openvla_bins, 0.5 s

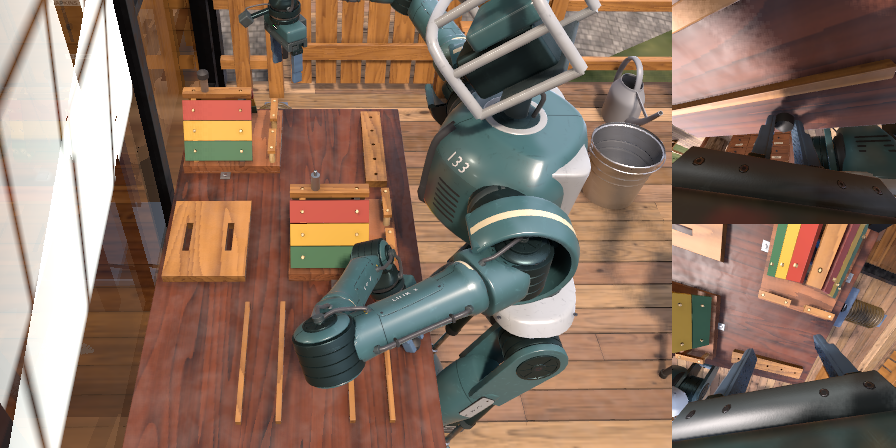R -110 -353 1515, -1 69 72, -53 -62 58, 80. L 147 221 1286, 40 78 49, 48 -63 61, 24. Base. Camera 1098, 2 -69 -72

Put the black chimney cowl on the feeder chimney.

128 128 128 128 128 128 186 107 71 113 128 103 102 33 128 128 128
